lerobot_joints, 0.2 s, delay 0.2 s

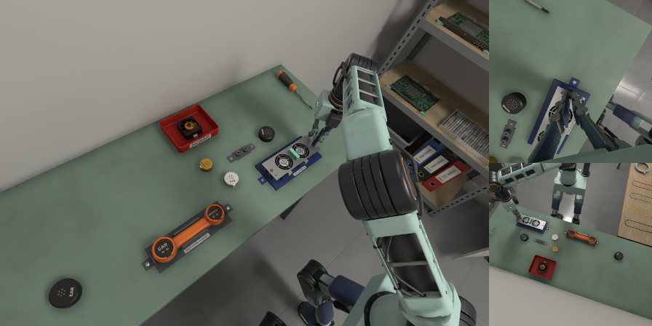R joints -12 50 -71 88 -132 -77 -7, 487 -270 56, 0 1 -100, -84 -54 -1, 8. Torso joints 254. Base. Camera 366 335 722, 27 -47 -84, -71 -68 15
{"j1.pos": -12.4, "j2.pos": 49.7, "j3.pos": -71.2, "j4.pos": 88.5, "j5.pos": -131.8, "j6.pos": -77.0, "j7.pos": -7.1, "grip.pos": 6, "t1.pos": 254.0, "forward.pos": 0.0, "left.pos": 0.0, "turn_left.pos": 0.0}

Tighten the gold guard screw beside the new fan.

{"j1.pos": -11.4, "j2.pos": 48.1, "j3.pos": -68.8, "j4.pos": 88.4, "j5.pos": -133.9, "j6.pos": -75.7, "j7.pos": -17.6, "grip.pos": 13, "t1.pos": 254.0, "forward.pos": 0.0, "left.pos": 0.0, "turn_left.pos": 0.0}
